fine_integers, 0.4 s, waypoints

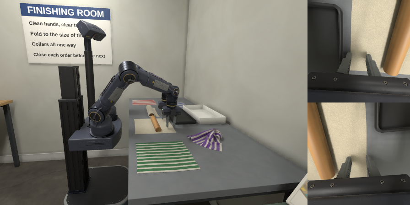R 504 -236 24, 0 0 -100, 100 0 0, 34. L 504 -76 24, 0 0 -100, -100 0 0, 34. Base. Camera 246 -1209 401, 14 96 -22, 99 -14 1
50421,-23621,2439,-22150,-22225,-5,3402,50397,-7585,2398,22222,-22206,-104,3370,0,0,0

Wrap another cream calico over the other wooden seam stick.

50477,-23983,1698,-22167,-22220,2,3402,50416,-7953,1695,22216,-22203,-64,3370,3,3,-1
